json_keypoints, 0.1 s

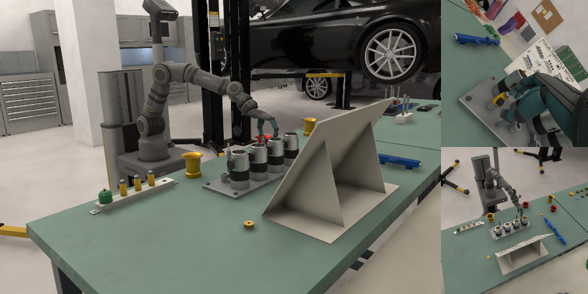R 622 128 98, 23 0 -97, 97 5 22, 35, tips 13 15 104, 18 61 105, 3 64 105. Base. Camera 1359 -859 419, -68 68 -28, 71 70 -4
{"arm": {"points": [594.8, 128.5, 215.1, 595.0, 126.6, 92.0, 648.7, 129.5, 104.4], "thumb": [12.8, 14.5, 104.2], "index": [17.6, 60.9, 105.3], "middle": [2.9, 63.6, 105.3]}, "base": [0.0, 0.0, 0.000]}

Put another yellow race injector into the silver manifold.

{"arm": {"points": [595.0, 128.5, 215.4, 594.4, 126.5, 92.1, 649.4, 129.5, 104.8], "thumb": [12.5, 14.6, 104.2], "index": [17.7, 64.2, 105.3], "middle": [2.9, 63.7, 105.3]}}
